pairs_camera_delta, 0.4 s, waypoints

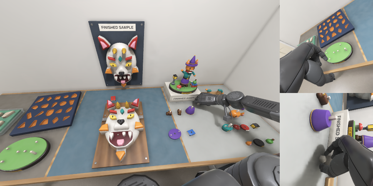R 425 72 716, 17 24 96, -95 -23 23, 14, tips 15 26 124, 15 67 125, 7 44 74, -10 40 66, -22 39 59. L -488 223 228, -1 74 68, 35 64 -69, 24, tips 15 -20 124, 15 -74 125, 6 -44 74, -10 -40 66, -21 -39 59. Base. Camera 550, 1 -74 -68

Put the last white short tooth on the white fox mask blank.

R: position x=+1 y=+2 z=+2 rotation rx=+0.0 ry=+0.1 rz=+0.0 grip=-1 thumb thumb_x=+0 thumb_y=+2 thumb_z=+0 index index_x=-1 index_y=-1 index_z=+0 middle middle_x=+0 middle_y=+0 middle_z=-1 ring ring_x=+0 ring_y=+0 ring_z=+0 little little_x=+1 little_y=+0 little_z=+0 | L: thumb thumb_x=+0 thumb_y=+0 thumb_z=+0 index index_x=+0 index_y=+0 index_z=+0 middle middle_x=+0 middle_y=+0 middle_z=+1 ring ring_x=+0 ring_y=+0 ring_z=-1 little little_x=+1 little_y=+0 little_z=+0 | base forward=+0 left=+0 turn_left=+0.0
